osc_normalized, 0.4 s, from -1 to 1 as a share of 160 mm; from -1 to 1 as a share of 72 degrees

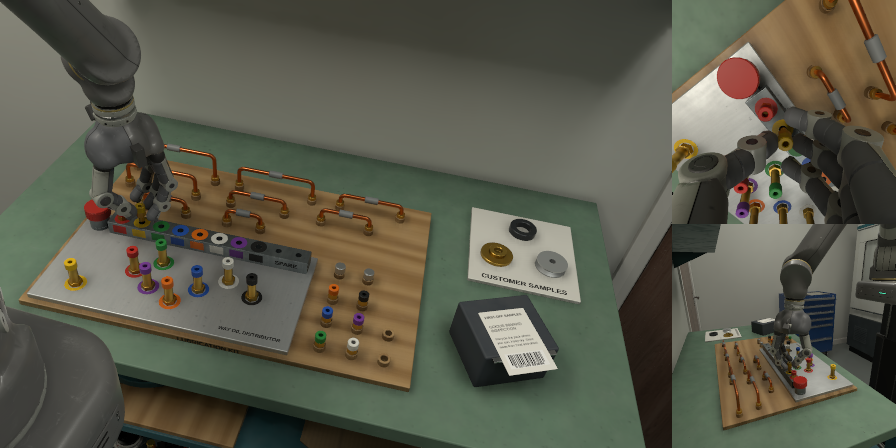R 571 146 92, 7 -3 -100, 82 -57 7, 13, tips 0 -18 176, 30 9 177, 0 18 178, -30 9 177. Base. Camera -120 -318 758, 75 13 -65, 25 -96 9

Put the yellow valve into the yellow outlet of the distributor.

[0.001, -0.001, -0.044, 0.003, -0.006, 0.000, 1.00, 0.000, 0.000, 0.000, 0.000, 0.000, 0.000, 0.000, 0.000, 0.000, 0.000, 0.000, 0.000, 0.000, 0.000, 0.000]
